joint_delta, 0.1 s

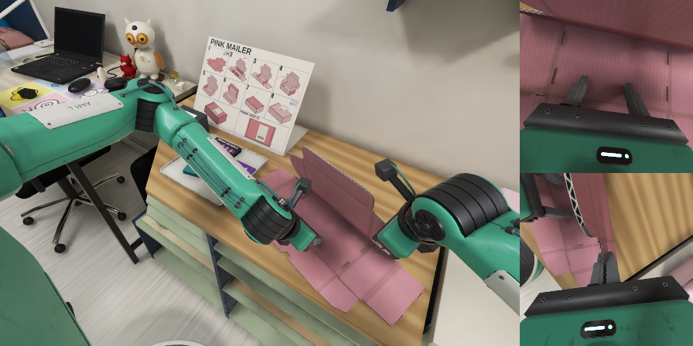R joints 84 53 -87 117 72 -68 -14, 582 -184 139, 37 24 -90, 92 -21 32, 2. L joints 78 18 -105 109 30 -75 94, 566 -34 18, 64 -14 -75, -22 -98 0, 62. Torso joints 532. Base. Camera 201 -178 575, 55 46 -70, 65 -76 1

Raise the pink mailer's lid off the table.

R509459516365655454400498 L495498498490508507497500 T499
